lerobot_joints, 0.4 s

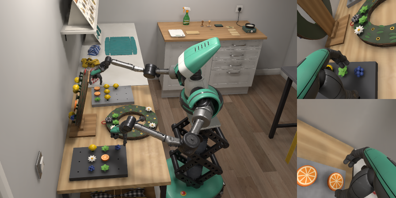R joints 77 34 -28 44 37 -69 6, 713 -447 93, 0 1 -100, 97 -25 0, 62, tips 15 8 124, 24 85 126, 6 85 126, -10 40 66, -21 39 59. L joints 72 62 -50 90 97 -75 -35, 556 281 127, 4 2 -100, -54 84 0, 62, tips 15 -8 124, 23 -85 125, 6 -85 125, -10 -40 66, -22 -39 60. Torso joints 230. Base. Camera 583 1560 1271, -12 -82 -56, -99 13 2
{"right_j1.pos": 76.5, "right_j2.pos": 34.0, "right_j3.pos": -28.1, "right_j4.pos": 43.5, "right_j5.pos": 36.6, "right_j6.pos": -69.2, "right_j7.pos": 6.3, "right_grip.pos": 65, "right_thumb_x.pos": 14.6, "right_thumb_y.pos": 8.0, "right_thumb_z.pos": 124.5, "right_index_x.pos": 24.1, "right_index_y.pos": 85.1, "right_index_z.pos": 125.6, "right_middle_x.pos": 6.4, "right_middle_y.pos": 85.1, "right_middle_z.pos": 125.5, "right_ring_x.pos": -10.0, "right_ring_y.pos": 40.2, "right_ring_z.pos": 66.0, "right_little_x.pos": -21.5, "right_little_y.pos": 39.2, "right_little_z.pos": 59.5, "left_j1.pos": 72.0, "left_j2.pos": 61.7, "left_j3.pos": -49.6, "left_j4.pos": 90.3, "left_j5.pos": 96.7, "left_j6.pos": -74.6, "left_j7.pos": -35.1, "left_grip.pos": 65, "left_thumb_x.pos": 15.4, "left_thumb_y.pos": -7.9, "left_thumb_z.pos": 124.5, "left_index_x.pos": 23.4, "left_index_y.pos": -85.4, "left_index_z.pos": 125.2, "left_middle_x.pos": 6.5, "left_middle_y.pos": -85.3, "left_middle_z.pos": 124.9, "left_ring_x.pos": -9.7, "left_ring_y.pos": -40.2, "left_ring_z.pos": 65.8, "left_little_x.pos": -21.6, "left_little_y.pos": -39.1, "left_little_z.pos": 59.5, "t1.pos": 229.9, "forward.pos": 0.0, "left.pos": 0.0, "turn_left.pos": 0.0}

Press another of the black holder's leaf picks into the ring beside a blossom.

{"right_j1.pos": 76.3, "right_j2.pos": 34.1, "right_j3.pos": -28.3, "right_j4.pos": 43.8, "right_j5.pos": 36.3, "right_j6.pos": -69.0, "right_j7.pos": 6.5, "right_grip.pos": 65, "right_thumb_x.pos": 14.7, "right_thumb_y.pos": 8.0, "right_thumb_z.pos": 124.5, "right_index_x.pos": 24.1, "right_index_y.pos": 85.2, "right_index_z.pos": 125.6, "right_middle_x.pos": 6.4, "right_middle_y.pos": 85.2, "right_middle_z.pos": 125.5, "right_ring_x.pos": -10.0, "right_ring_y.pos": 40.1, "right_ring_z.pos": 65.4, "right_little_x.pos": -21.3, "right_little_y.pos": 39.2, "right_little_z.pos": 59.2, "left_j1.pos": 76.4, "left_j2.pos": 55.5, "left_j3.pos": -51.6, "left_j4.pos": 67.8, "left_j5.pos": 94.9, "left_j6.pos": -75.2, "left_j7.pos": -43.6, "left_grip.pos": 65, "left_thumb_x.pos": 15.5, "left_thumb_y.pos": -7.7, "left_thumb_z.pos": 124.4, "left_index_x.pos": 23.2, "left_index_y.pos": -85.2, "left_index_z.pos": 125.1, "left_middle_x.pos": 6.5, "left_middle_y.pos": -85.5, "left_middle_z.pos": 124.9, "left_ring_x.pos": -9.7, "left_ring_y.pos": -40.2, "left_ring_z.pos": 65.9, "left_little_x.pos": -21.4, "left_little_y.pos": -39.1, "left_little_z.pos": 59.6, "t1.pos": 230.0, "forward.pos": 0.0, "left.pos": 0.0, "turn_left.pos": 0.0}
